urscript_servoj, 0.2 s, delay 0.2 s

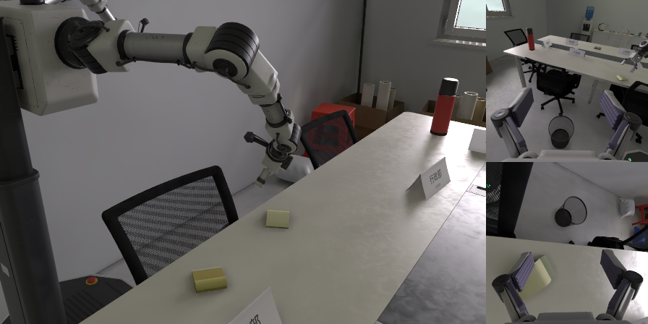R joints 128 77 91 -6 -33 15, 434 -528 888, 37 52 -77, 87 11 49, 96. L joints 115 19 76 82 -75 41, 699 199 1133, 35 -92 -16, -93 -36 5, 96. Torso joints 763. Camera -538 -1201 1462, 71 56 -42, 63 -78 2
servoj([2.2284, 1.3461, 1.5838, -0.1046, -0.5722, 0.2622]) # right
rq_move(0) # right
servoj([2.0064, 0.3261, 1.3306, 1.4364, -1.3007, 0.7193]) # left
rq_move(0) # left
set_torso([0.763])

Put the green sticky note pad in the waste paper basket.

servoj([1.9709, 1.3299, 1.4460, 0.5394, -0.7169, 0.1448]) # right
